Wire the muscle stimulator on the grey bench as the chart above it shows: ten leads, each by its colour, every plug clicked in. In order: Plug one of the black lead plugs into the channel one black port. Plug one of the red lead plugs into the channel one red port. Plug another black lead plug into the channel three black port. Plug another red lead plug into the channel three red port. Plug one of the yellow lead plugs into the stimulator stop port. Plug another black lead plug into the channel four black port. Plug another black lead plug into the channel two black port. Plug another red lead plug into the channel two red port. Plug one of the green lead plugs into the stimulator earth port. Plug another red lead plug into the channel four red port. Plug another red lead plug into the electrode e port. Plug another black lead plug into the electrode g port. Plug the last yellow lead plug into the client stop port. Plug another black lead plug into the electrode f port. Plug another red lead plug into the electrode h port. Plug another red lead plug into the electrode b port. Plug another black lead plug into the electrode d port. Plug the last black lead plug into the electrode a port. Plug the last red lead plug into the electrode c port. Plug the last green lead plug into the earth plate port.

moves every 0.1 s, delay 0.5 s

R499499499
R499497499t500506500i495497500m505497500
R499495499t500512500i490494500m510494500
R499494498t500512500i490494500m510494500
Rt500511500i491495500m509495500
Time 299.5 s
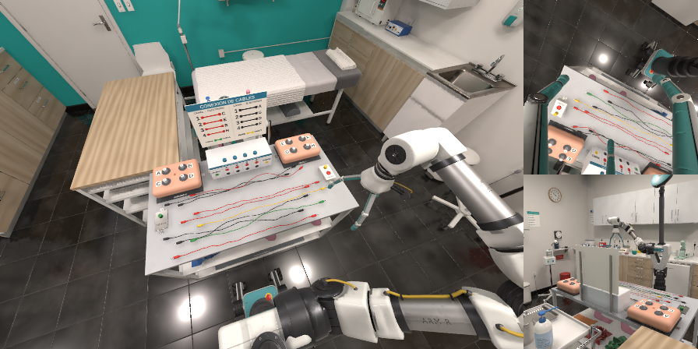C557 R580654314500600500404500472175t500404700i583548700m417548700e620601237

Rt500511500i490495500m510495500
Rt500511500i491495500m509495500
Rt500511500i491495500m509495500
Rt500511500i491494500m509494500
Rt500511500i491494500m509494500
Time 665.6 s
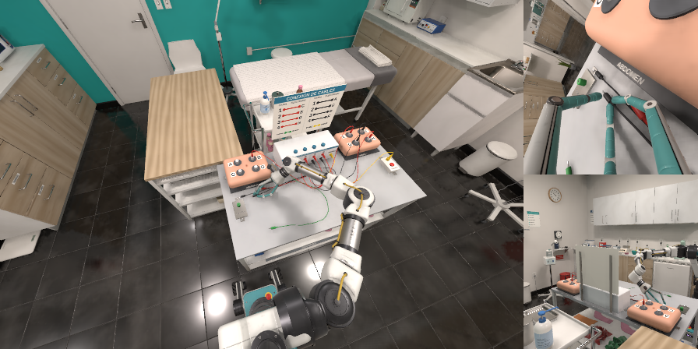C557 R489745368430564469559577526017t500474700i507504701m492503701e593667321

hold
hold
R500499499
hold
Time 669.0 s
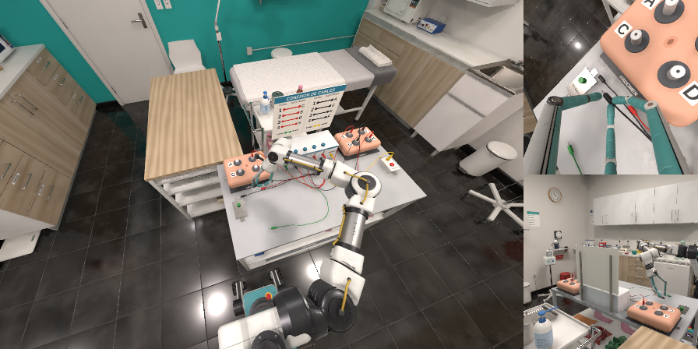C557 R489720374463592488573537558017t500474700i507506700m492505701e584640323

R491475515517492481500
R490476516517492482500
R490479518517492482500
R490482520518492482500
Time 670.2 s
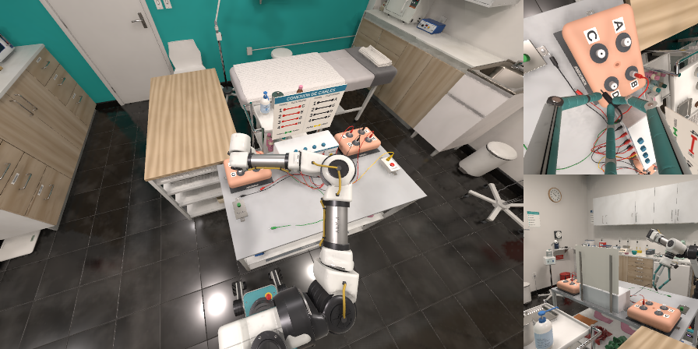C557 R485700395518590540551456574018t500474700i507506700m492505701e551620325

R498509504
hold
hold
hold
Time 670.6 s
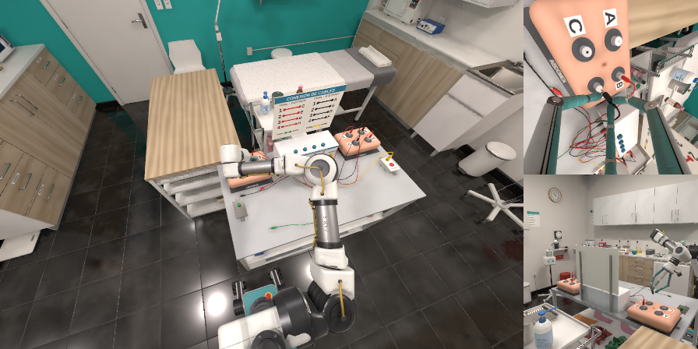C557 R483705403529579555537438569018t500474700i507506700m492505701e542623327

hold
hold
hold
hold
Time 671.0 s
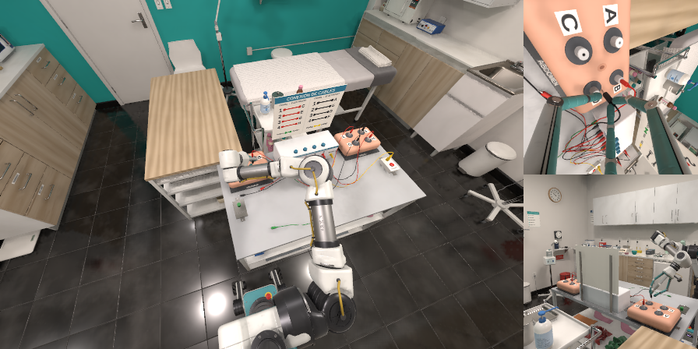C557 R482708405530576557535436568018t500474700i507506700m492505701e541625327

hold
R502500496500500497500
R505501494501500495500
R506501492501500494500
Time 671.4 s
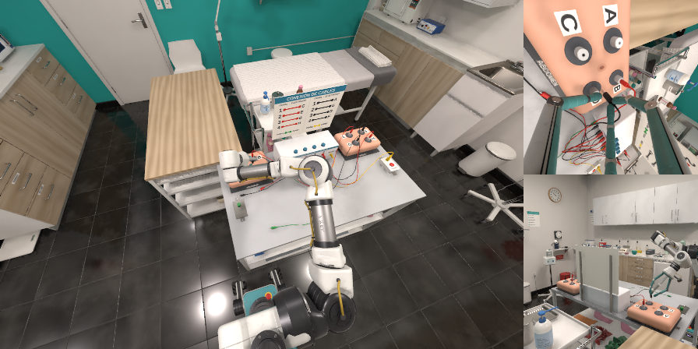C557 R482709405530576557535436568018t500474700i507506700m492505701e541625327

R505501493501500494500
R504501494501500495500
R503503495501500496500e498508503
R502504497e503513505
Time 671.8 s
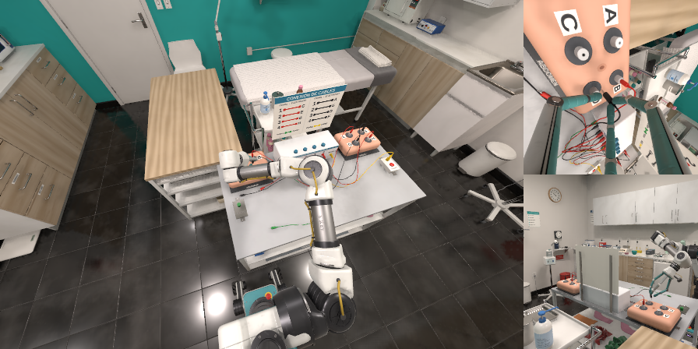C557 R483709405531576557534435568018t500474700i507506700m492505701e541625327

R502505498e504513505
R502505500e504513505
R502504500e502508503
R502503501
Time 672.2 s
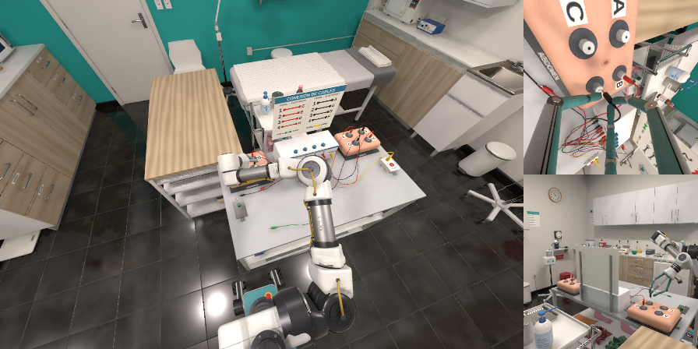C557 R485709403535573558530432567018t500474700i507506700m492505701e540625327

R502503501
R501504500
R499504499
R498504498
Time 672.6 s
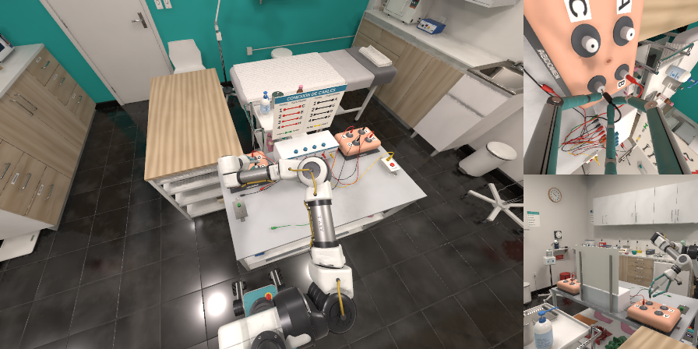C557 R486711402536573558529432567018t500474700i507506700m492505701e541628328

R498505498
hold
hold
hold
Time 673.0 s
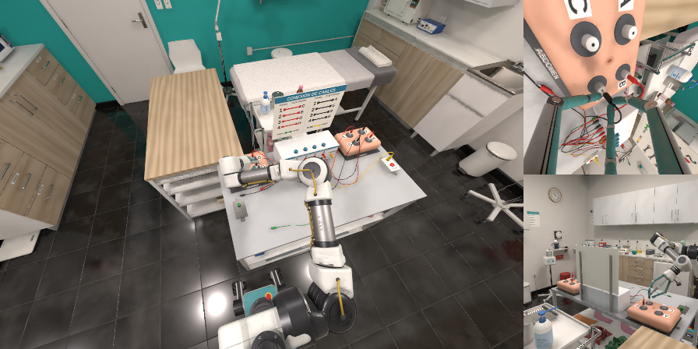C557 R487712403536573558529432567018t500474700i507506700m492505701e541629328

hold
R499503498
R499505498
R498507497
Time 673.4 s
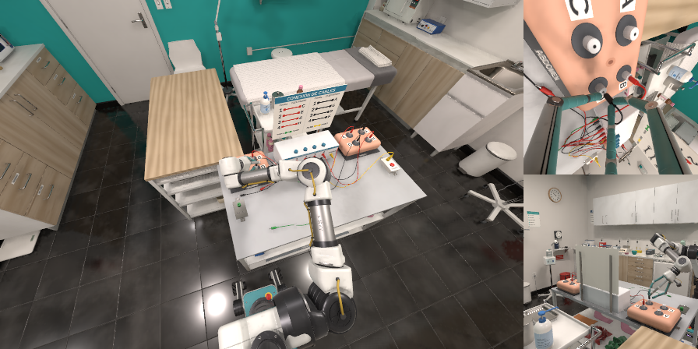C557 R486713403536572559529431567019t500474700i507508700m491507701e541630329

R498508497
R498508496
R498510496i495497498
R498511496i495496498m506496498
R498512496i495494498m505495498
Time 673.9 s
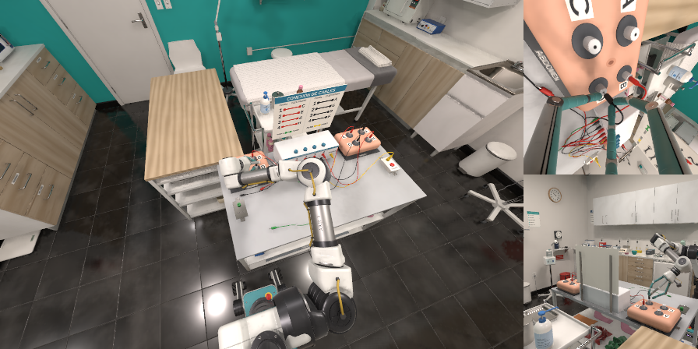C557 R486714403536572559529431567020t500474700i507509701m491508701e541630329

R498513496i494492498m505493498
R499513496i496491498m506491498
R500512497
hold
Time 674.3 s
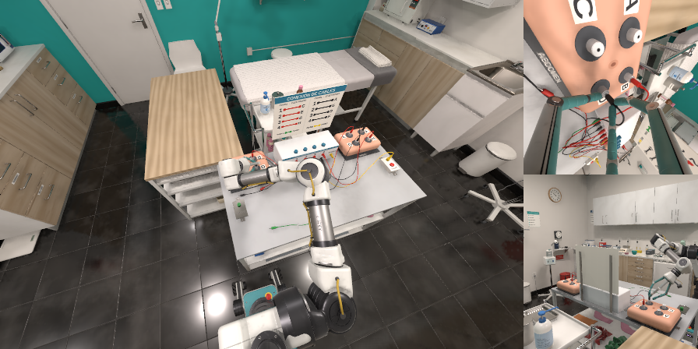C557 R486715403536572559529431566023t500474700i507512701m492511701e540631330

hold
hold
R500507499i498495499m503495499
R500505499i500499500m500499500
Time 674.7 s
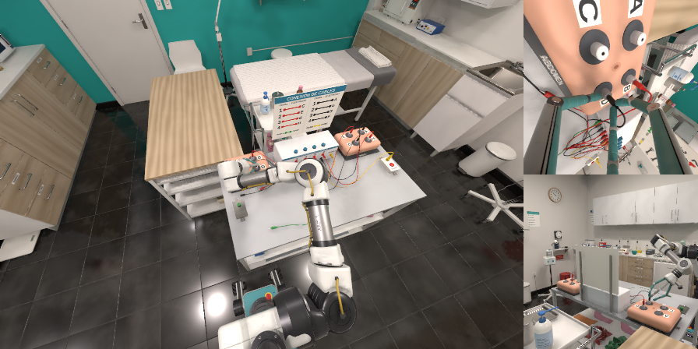C557 R485717402537571560529430566025t500474700i506513700m490512701e540632330

R501502500t500499500i501500500m499500500
R502497501t500499500
R502492501t500501500
R501488500t500503500
R498484495499500501500t500505500e502491497
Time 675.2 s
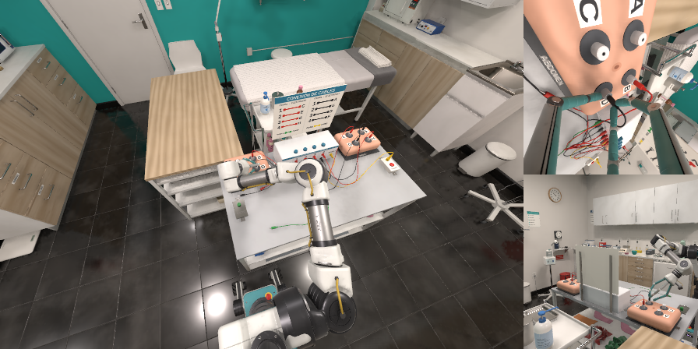C557 R485717402537571560529430566027t500474700i507515700m490514701e539632331

R495480490498501502500t500505500e501488496
R493478484496503506500t500504500i505499500m496499499
R491479481493505509500t500503500i508498500m494499499
R491480480490507513500i508497499m494498499
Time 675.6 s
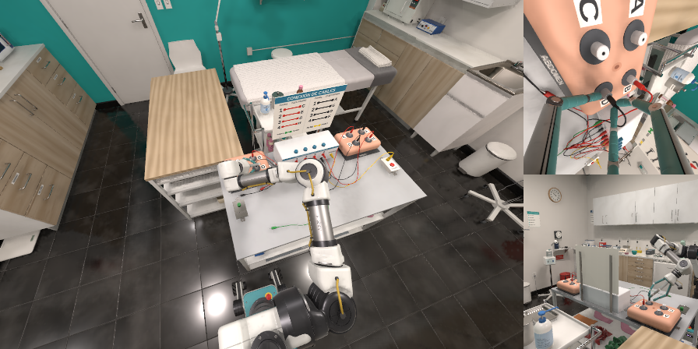C557 R486716402536572559529431567027t500474700i508514700m489513701e541631329

R492480479488509516500
R493481479487510518500m499498500
R494483479487510519500i500499500
R496486479486510519500i500499500e525498498
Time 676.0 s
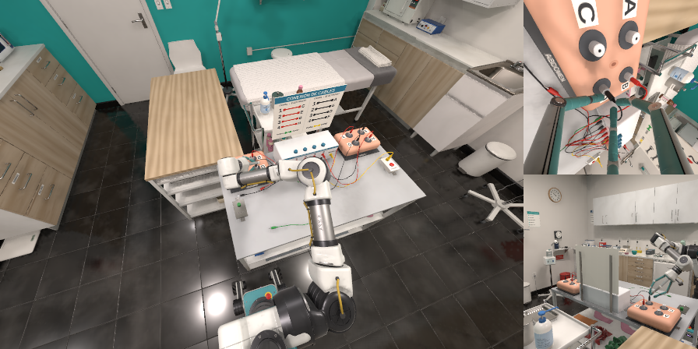C557 R484712399534575556532435568024t500480700i511513700m487512700e542628329

R497488478486510519500
R498491477486510519500
R499495477486510519500
R502501478486510519500
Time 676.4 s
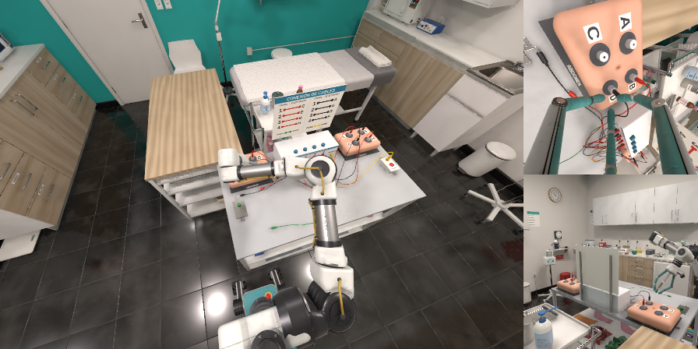C557 R481706392525587542550451572027t500481700i517511699m483510700e549626328

R503505478486510519500
R504510480486510519500
R505514483486510519500
R506519486486510519500
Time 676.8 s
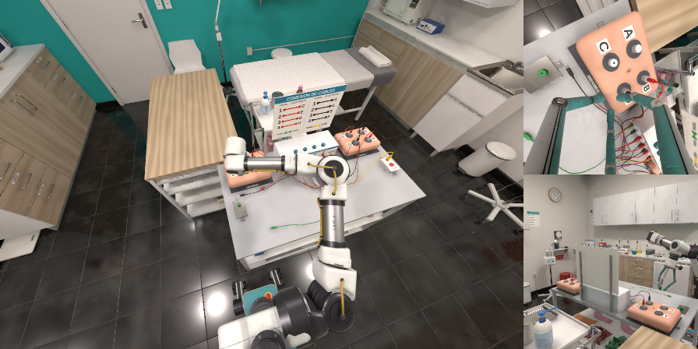C557 R479704384509596526566475571026t500481700i517510699m483510700e558626327

R506521489486510519500e536528496
R506524491486510519500e534528495
R506524493486510519500
R506525495486510519500
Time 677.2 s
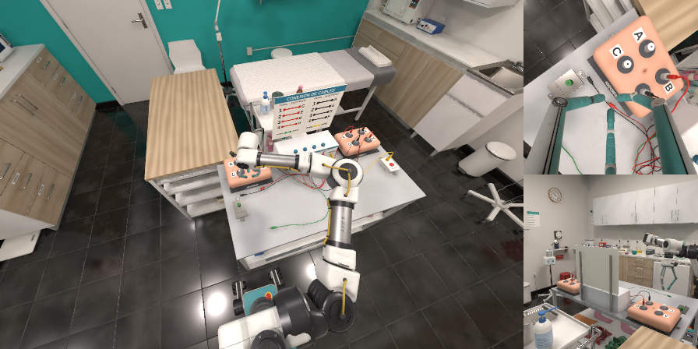C557 R479706376490599511576501565026t500481700i517510699m483510700e570632327

R506526496486510519500
R506527497487510519500
R505527497487510519500
R505528498487510519500
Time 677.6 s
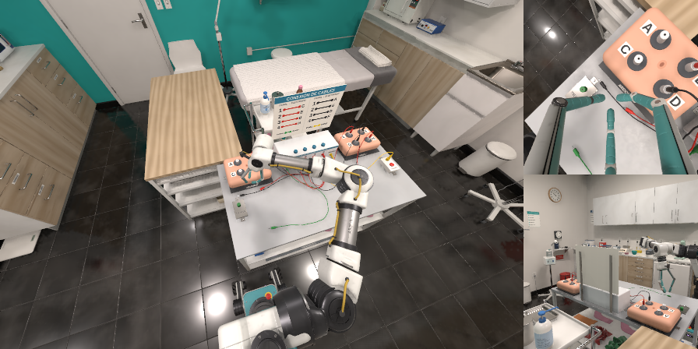C557 R479713372469595498580527554026t500481700i517510699m483510700e581641325

R505529498487509518500
R505531499489509516500
R503531499490507514500
R502527499493506511500e506524496
